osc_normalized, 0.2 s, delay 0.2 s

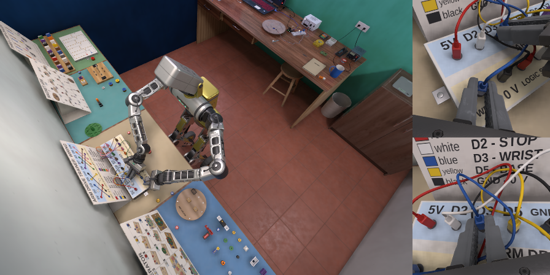R 605 104 70, 74 17 -65, 23 -97 0, 11. L 550 194 66, 54 -50 -68, -69 -73 -1, 11. Base. Camera 530 603 1245, -35 -31 -88, -76 65 8

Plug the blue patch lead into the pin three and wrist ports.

[0.009, -0.012, -0.038, 0.010, -0.041, 0.008, 1.00, -0.004, -0.008, -0.006, 0.028, 0.040, -0.005, 1.00, 0.000, 0.000, 0.000]
